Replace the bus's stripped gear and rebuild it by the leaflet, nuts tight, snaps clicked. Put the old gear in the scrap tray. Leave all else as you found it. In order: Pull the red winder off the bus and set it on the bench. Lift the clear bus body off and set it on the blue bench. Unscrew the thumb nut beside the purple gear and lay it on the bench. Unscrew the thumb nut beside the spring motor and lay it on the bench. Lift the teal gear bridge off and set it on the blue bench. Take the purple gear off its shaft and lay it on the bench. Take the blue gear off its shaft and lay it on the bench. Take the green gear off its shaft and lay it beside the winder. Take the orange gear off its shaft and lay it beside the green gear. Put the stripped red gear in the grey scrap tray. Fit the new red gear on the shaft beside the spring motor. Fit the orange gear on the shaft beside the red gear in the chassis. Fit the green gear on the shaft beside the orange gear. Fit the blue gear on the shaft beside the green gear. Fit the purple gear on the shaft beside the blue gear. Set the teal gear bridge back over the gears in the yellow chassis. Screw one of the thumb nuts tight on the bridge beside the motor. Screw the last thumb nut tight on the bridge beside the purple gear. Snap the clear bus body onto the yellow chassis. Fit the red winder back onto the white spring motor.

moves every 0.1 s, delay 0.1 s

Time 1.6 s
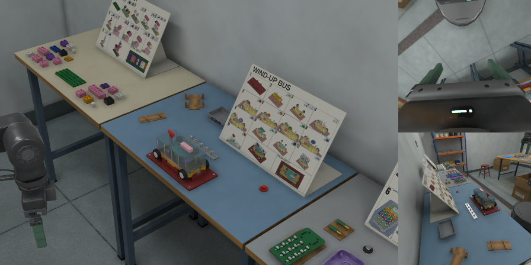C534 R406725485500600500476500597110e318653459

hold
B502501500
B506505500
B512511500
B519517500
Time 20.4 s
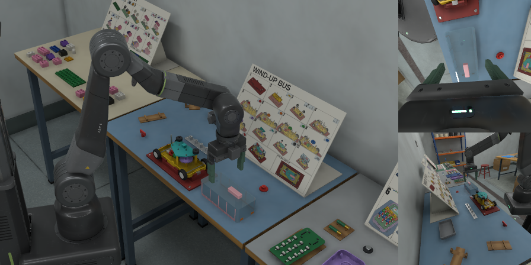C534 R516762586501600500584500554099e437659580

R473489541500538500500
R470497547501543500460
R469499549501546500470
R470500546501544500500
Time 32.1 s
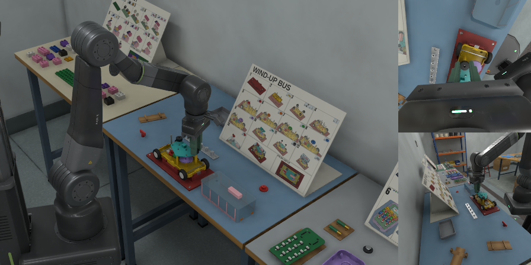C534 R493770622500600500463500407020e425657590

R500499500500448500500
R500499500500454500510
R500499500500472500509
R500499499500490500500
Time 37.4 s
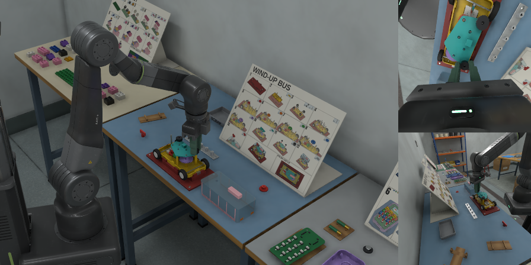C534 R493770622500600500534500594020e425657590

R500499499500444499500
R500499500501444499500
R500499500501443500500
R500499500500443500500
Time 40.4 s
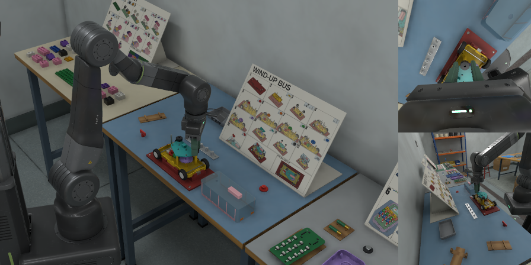C534 R493770622500600500470500405029e425657589

R499500499500556501500
R500500499500556500500
R500500499500556500500
R499499500500556500500
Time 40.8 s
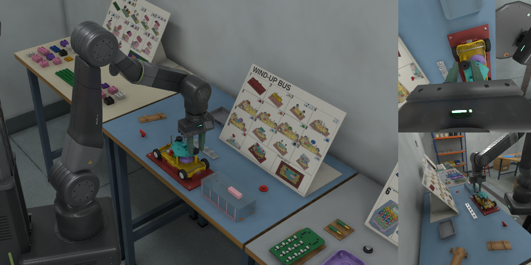C534 R493770622500600501410500457029e425657589

R499499500500556500500
R499500500500556500500
R500500499500556501500
R500500499500556501500
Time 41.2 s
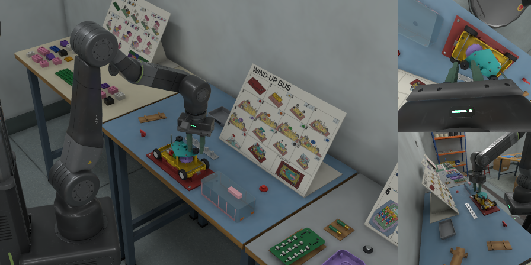C534 R493770622500600500407500538029e425657589

R500499499500556500500
R499499500500556500500
R499499500500556500500
R500500500500556500500
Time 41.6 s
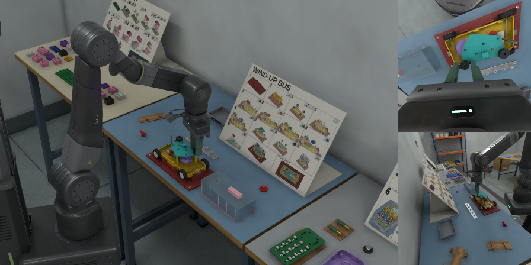C534 R493770622500600500465500594029e425657589

R500500499500556500500
R499500499500556500500
R499499499500556500500
R500499500500556500500
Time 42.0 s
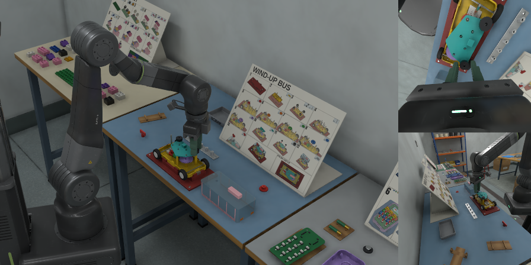C534 R493770622500600500545500589029e425657590

R500499500500556500500
R499500500500556500500
R499500499501553500500
R500500499501546500471
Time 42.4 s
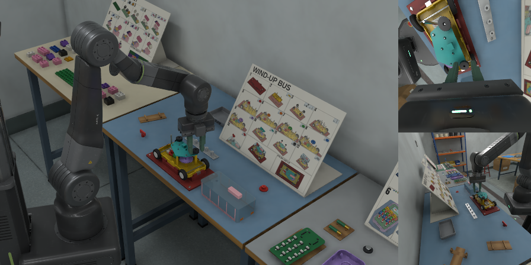C534 R493770622500600500596500527029e425657590

R500499499500528500500
hold
R499500500500502500500
hold
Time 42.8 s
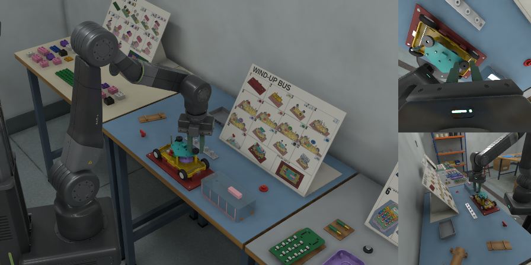C534 R493770622500600500599500483021e425657589

hold
hold
hold
R500500499500480500500
R500500499500460500500
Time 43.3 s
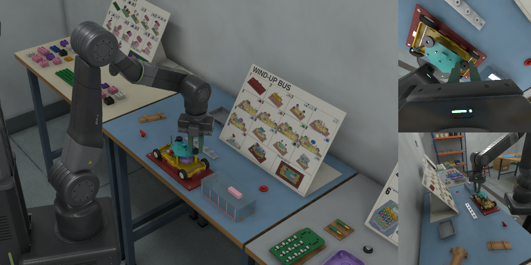C534 R493770622500600500599500485020e425657590

R500500499500450499500
R500500499500446499500
R500500499500444500500
R500500500500444500500
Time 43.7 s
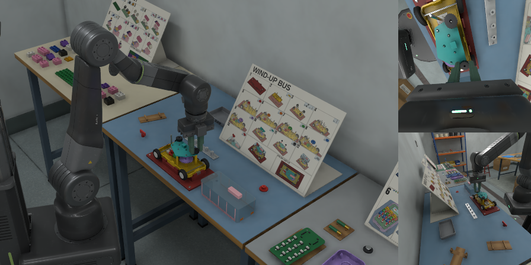C534 R493770622500600500582500557020e425657589

R501500500500444500500
R501500500500444500500
R501500500500444500500
R501500500500444500500
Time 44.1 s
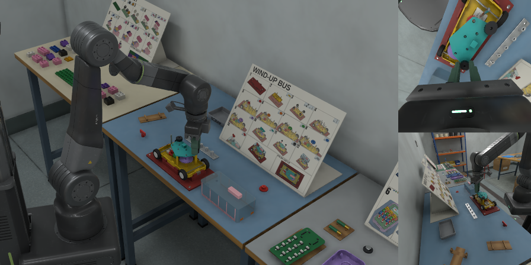C534 R493770622500600500514500599020e425657590

R501500500500444499500
R501500500500444499500
R501500500500443500500
R500500500501443500500
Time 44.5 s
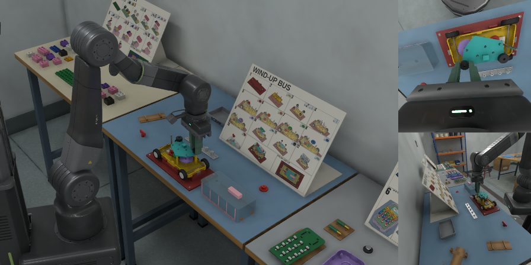C534 R493770622500600500436500577020e425657590

R500500500501444499500
R500500500501444499500
R500500501500444500500
R500499500500444500500
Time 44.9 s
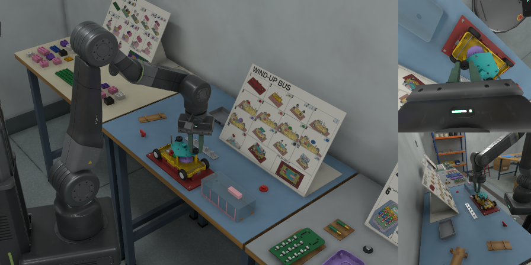C534 R493770622500600500400500505020e425657589

R500499500501444500500
R500499500501444500500
R500499500500444499500
R500499500500444499500
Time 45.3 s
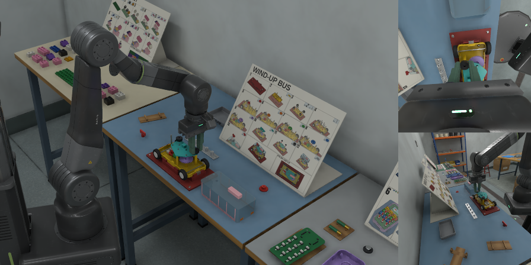C534 R493770622500600500429500430020e425657590

R500499500501444500500
R500499500501444500500
R499499500500447500500
R499499500500454500510
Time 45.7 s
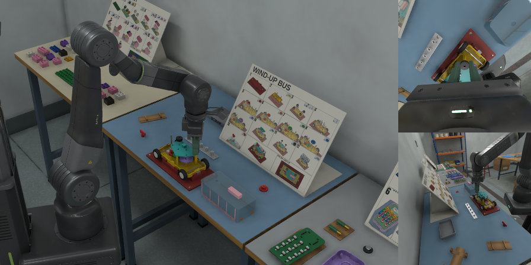C534 R493770622500600500503500400020e425657589

R499499500501472500509
hold
hold
R500500500500500500500
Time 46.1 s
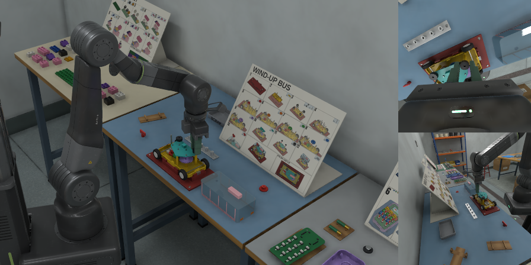C534 R493769622500600500536500407030e425657589

R500500499
hold
hold
R499500499500519500500
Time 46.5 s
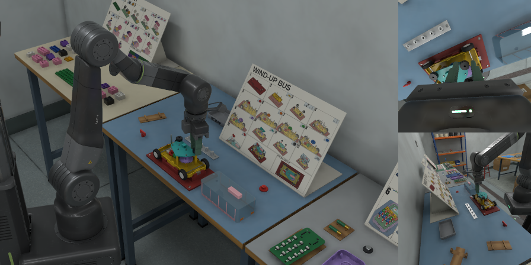C534 R493769622500600500536500407029e425657590

R499500500500539500500
R500500500500550500500
R500499500500554500500
R500499499500556500500
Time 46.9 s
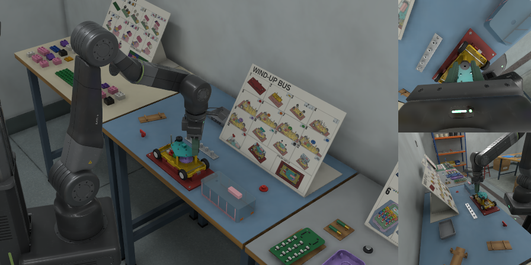C534 R493770622500600500480500402029e425657590

R499500499500556500500
R499500499500556500500
R499499500500556500500
R500499500500556500500
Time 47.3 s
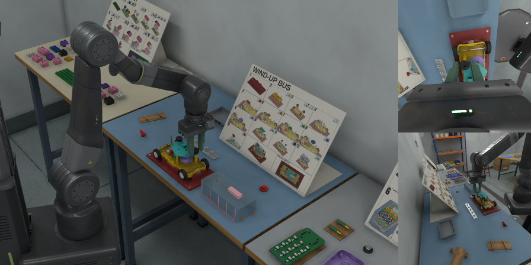C534 R493770622500600501414500448029e425657589

R500500499500556500500
R500500499500556500500
R499499499500556500500
R499499500500556500500
